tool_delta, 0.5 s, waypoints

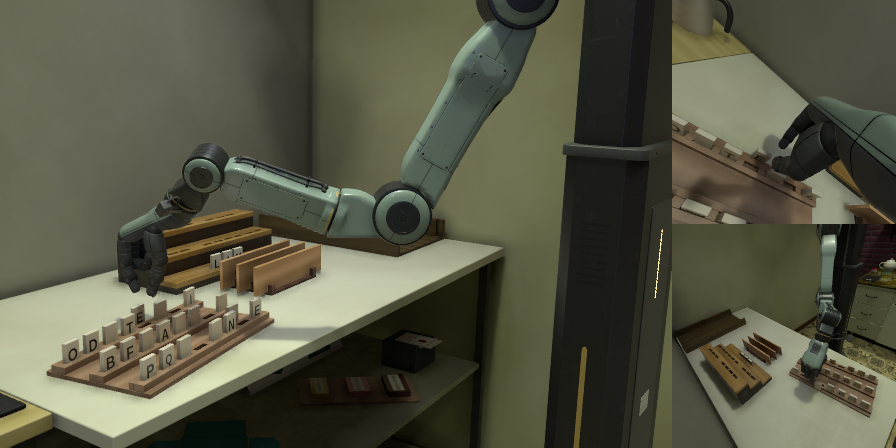R -347 391 1316, -4 100 3, -88 -5 47, 6, tips 19 38 149, 21 74 150, 8 53 89, -14 48 80. Base. Camera 477, 0 20 98, 100 -1 0

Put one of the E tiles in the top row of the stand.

R511498508500501500501t500500500i500500500m500500499r500500500 B500500500
